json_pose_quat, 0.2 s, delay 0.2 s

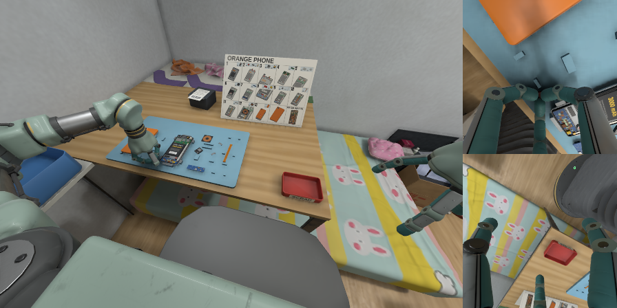R 334 -307 197, 0 0 -100, 0 100 0, 142, tips 0 -82 147, 71 41 147, -71 41 147. L 395 427 11, -2 1 -100, 100 1 -2, 6, tips 0 10 132, 10 -6 132, -10 -6 132. Base. Camera 100 21 500, 64 17 -75, 26 -97 0
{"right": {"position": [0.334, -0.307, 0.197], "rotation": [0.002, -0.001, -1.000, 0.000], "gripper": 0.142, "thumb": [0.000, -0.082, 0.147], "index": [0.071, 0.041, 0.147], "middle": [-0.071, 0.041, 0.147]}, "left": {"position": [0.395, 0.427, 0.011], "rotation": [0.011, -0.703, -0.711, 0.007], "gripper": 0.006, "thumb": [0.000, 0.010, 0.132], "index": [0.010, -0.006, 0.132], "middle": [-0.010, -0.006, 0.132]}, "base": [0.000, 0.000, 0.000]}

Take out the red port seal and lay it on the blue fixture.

{"left": {"position": [0.396, 0.427, 0.009], "gripper": 0.013, "thumb": [0.000, 0.015, 0.132], "index": [0.013, -0.008, 0.132], "middle": [-0.013, -0.008, 0.132]}}
